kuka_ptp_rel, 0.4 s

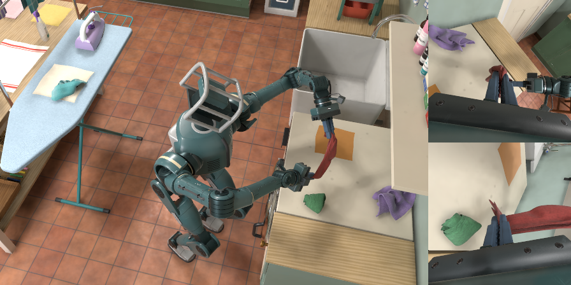R joints 118 11 -114 98 -95 15 -72, 474 166 985, 32 78 -54, -9 59 80, 4. L joints 109 71 -66 109 103 -79 25, 465 267 1153, 63 -42 -66, -41 -89 17, 6. Torso joints 281. Base. Camera 739 -856 2458, -37 49 -79, 79 61 0

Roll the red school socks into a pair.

R: PTP_REL {A1 -3.55, A2 0.18, A3 1.92, A4 -0.82, A5 -4.00, A6 1.04, A7 16.39}
R: GRIP(0.2)
L: PTP_REL {A1 -2.13, A2 2.79, A3 0.10, A4 0.23, A5 2.37, A6 2.17, A7 -0.08}
L: GRIP(7.0)
